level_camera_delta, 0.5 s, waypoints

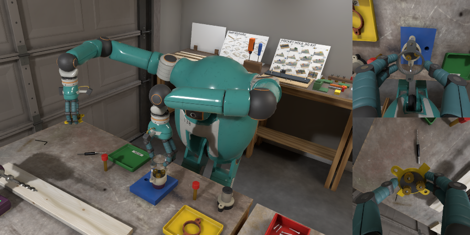R -402 550 1045, 0 100 -1, 13 -1 -99, 50, tips 0 -34 145, 12 33 147, -12 34 146. L -34 572 807, 0 100 0, -82 0 57, 50, tips 0 34 145, 12 -34 147, -12 -34 146. Base. Camera 721, 2 45 89, 100 -4 0

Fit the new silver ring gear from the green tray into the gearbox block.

R500500500500500500485t500508498i500493499m500493499 L497509500499500500486t500484496i500513498m500513498 B500500500
